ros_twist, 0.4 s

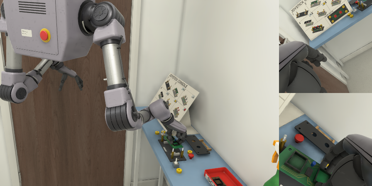R 308 -461 871, 1 -2 -100, 67 -75 2, 27, tips 15 26 124, 22 68 126, 5 68 126, -12 43 57, -28 40 51. L 320 191 1019, 0 0 -100, -70 72 0, 96, tips 15 12 123, 26 -105 124, 5 -106 125, -16 -106 122, -40 -102 103. Base. Camera -721 -684 1484, 87 37 -34, 41 -91 6

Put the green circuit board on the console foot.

right_twist: {linear: {x: 0.001, y: 0.012, z: -0.050}, angular: {x: 0.01, y: 0.00, z: -0.17}}
right_gripper: {position: 0.012}
right_thumb: {thumb_x: 0.000, thumb_y: 0.000, thumb_z: 0.000}
right_index: {index_x: 0.000, index_y: 0.000, index_z: 0.000}
right_middle: {middle_x: 0.000, middle_y: 0.000, middle_z: 0.000}
right_ring: {ring_x: 0.000, ring_y: 0.000, ring_z: 0.000}
right_little: {little_x: 0.000, little_y: 0.000, little_z: 0.000}
left_twist: {linear: {x: 0.000, y: 0.000, z: 0.000}, angular: {x: 0.00, y: 0.00, z: 0.00}}
left_gripper: {position: 0.096}
left_thumb: {thumb_x: 0.000, thumb_y: 0.000, thumb_z: 0.000}
left_index: {index_x: 0.000, index_y: 0.000, index_z: 0.000}
left_middle: {middle_x: 0.000, middle_y: 0.000, middle_z: 0.000}
left_ring: {ring_x: 0.000, ring_y: 0.000, ring_z: 0.000}
left_little: {little_x: 0.000, little_y: 0.000, little_z: 0.000}
cmd_vel: {linear: {x: 0.000, y: 0.000}, angular: {z: 0.000}}
